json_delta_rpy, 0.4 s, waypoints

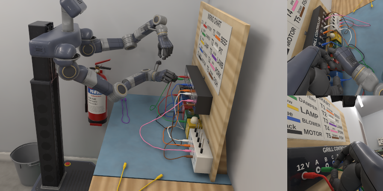R 663 -4 241, 91 -34 -24, -9 -73 68, 0, tips 17 36 107, 19 53 109, 6 45 63, -10 43 55, -22 43 50. L 566 95 329, -1 3 -100, -39 92 3, 9, tips 17 -30 107, 18 -64 108, 6 -44 74, -10 -40 66, -21 -39 60. Base. Camera 464 -1458 786, 0 91 -41, 100 2 7

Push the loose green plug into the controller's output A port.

{"right": {"position": {"x": 4.0, "y": -1.9, "z": 0.0}, "thumb": {"thumb_x": 1.1, "thumb_y": 10.2, "thumb_z": -5.9}, "index": {"index_x": 1.9, "index_y": -10.0, "index_z": -6.9}, "middle": {"middle_x": 0.0, "middle_y": 0.0, "middle_z": 0.1}, "ring": {"ring_x": -0.4, "ring_y": -0.6, "ring_z": 0.5}, "little": {"little_x": 0.4, "little_y": 0.0, "little_z": -0.1}}, "left": {"position": {"x": -0.6, "y": 0.4, "z": 0.6}, "rotation": {"roll": -0.1, "pitch": 0.3, "yaw": 0.1}, "thumb": {"thumb_x": -0.1, "thumb_y": -0.2, "thumb_z": 0.1}, "index": {"index_x": 0.2, "index_y": 0.6, "index_z": -0.6}, "middle": {"middle_x": 0.0, "middle_y": -0.2, "middle_z": 0.3}, "ring": {"ring_x": -0.1, "ring_y": -1.0, "ring_z": -0.2}, "little": {"little_x": 0.7, "little_y": -0.9, "little_z": -0.9}}, "base": {"forward": -0.1, "left": -0.2, "turn_left": 0.0}}
